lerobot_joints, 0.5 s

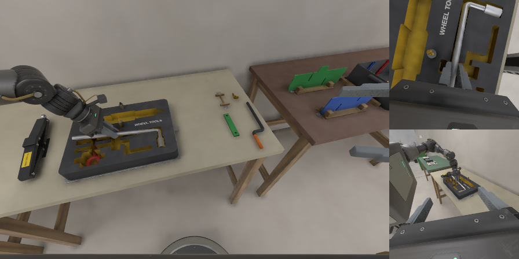R joints -10 71 52 144 -45 39 -89, 321 -270 390, 28 93 -24, 95 -23 20, 110. L joints 102 53 -122 99 -44 17 -117, 537 318 76, 10 -43 -90, -97 -25 2, 16. Torso joints 766. Base. Head 0 50. Camera 127 0 596, 64 0 -77, 0 -100 0
{"right_j1.pos": -9.8, "right_j2.pos": 70.6, "right_j3.pos": 52.2, "right_j4.pos": 144.0, "right_j5.pos": -45.0, "right_j6.pos": 39.3, "right_j7.pos": -89.3, "right_grip.pos": 100, "left_j1.pos": 101.6, "left_j2.pos": 53.5, "left_j3.pos": -121.8, "left_j4.pos": 98.9, "left_j5.pos": -44.0, "left_j6.pos": 17.2, "left_j7.pos": -117.1, "left_grip.pos": 15, "t1.pos": 765.6, "forward.pos": 0.0, "left.pos": 0.0, "turn_left.pos": 0.0, "pan.pos": 0.0, "tilt.pos": 50.5}

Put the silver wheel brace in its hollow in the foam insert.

{"right_j1.pos": -9.8, "right_j2.pos": 70.6, "right_j3.pos": 52.3, "right_j4.pos": 144.0, "right_j5.pos": -45.1, "right_j6.pos": 39.4, "right_j7.pos": -89.3, "right_grip.pos": 100, "left_j1.pos": 98.9, "left_j2.pos": 52.8, "left_j3.pos": -122.1, "left_j4.pos": 97.3, "left_j5.pos": -42.6, "left_j6.pos": 16.3, "left_j7.pos": -118.4, "left_grip.pos": 0, "t1.pos": 765.6, "forward.pos": 0.0, "left.pos": 0.0, "turn_left.pos": 0.0, "pan.pos": 0.1, "tilt.pos": 50.5}
